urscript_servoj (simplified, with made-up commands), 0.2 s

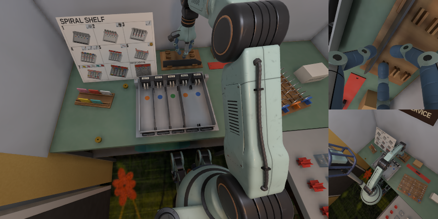R joints -5 39 59 -1 75 6, 596 51 103, -6 0 -100, 100 -2 -6, 24, tips 0 -20 147, 17 10 146, -17 10 146. Torso joints 174. Base. Camera 41 204 602, 42 -4 -91, -9 -100 0
servoj([-0.0845, 0.6836, 1.0284, -0.0118, 1.3011, 0.1064])
rq_move(213)
set_thumb([0.000, -0.020, 0.147])
set_index([0.017, 0.010, 0.146])
set_middle([-0.017, 0.010, 0.146])
set_torso([0.174])
set_base([0.000, 0.000, 0.0000])

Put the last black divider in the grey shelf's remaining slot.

servoj([-0.0832, 0.7093, 1.0215, -0.0142, 1.2760, 0.0836])
rq_move(212)
